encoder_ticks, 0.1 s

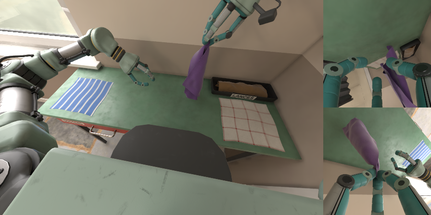R joints 123 31 -98 85 -78 97 114, 498 -71 1075, 0 42 -91, -3 91 42, 0, tips 0 -10 148, 4 4 149, -6 5 148. L joints 81 54 -76 103 -82 75 21, 488 141 883, 0 -73 -69, 100 0 0, 38, tips 0 26 147, 23 -14 147, -24 -14 147. Torso joints 220. Base. Head 10 56. Camera 96 13 1243, 55 10 -83, 17 -99 0
3449,2399,937,3020,1159,3154,3350,0,0,-10,148,4,4,149,-6,5,148,2965,2665,1185,3219,1115,2900,2288,38,0,26,147,23,-14,147,-24,-14,147,220,0,0,2048,2161,2684

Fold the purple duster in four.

3449,2399,937,3020,1159,3154,3350,49,0,24,124,-34,-19,108,31,-18,111,2942,2638,1210,3253,1128,2835,2353,15,0,20,144,14,-8,143,-15,-9,143,220,0,0,2048,2160,2684
